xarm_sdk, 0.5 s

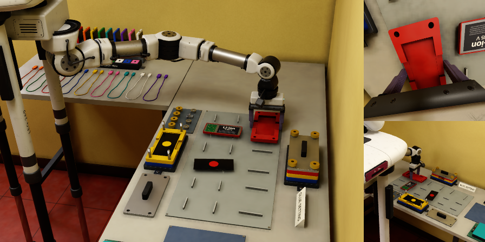R 904 92 21, 1 1 -100, -100 9 -1, 92. Base. Camera 826 -1415 929, -13 85 -51, 99 12 -4
arm.set_servo_cartesian([904.1, 91.9, 20.7, -179.5, 0.4, -95.3])
arm.set_gripper_position(709)
base.move(0.0, 0.0, 0.0)

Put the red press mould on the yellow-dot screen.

arm.set_servo_cartesian([887.4, 83.6, 48.7, -179.5, 0.3, -95.3])
arm.set_gripper_position(632)
base.move(-0.1, 0.0, 0.0)
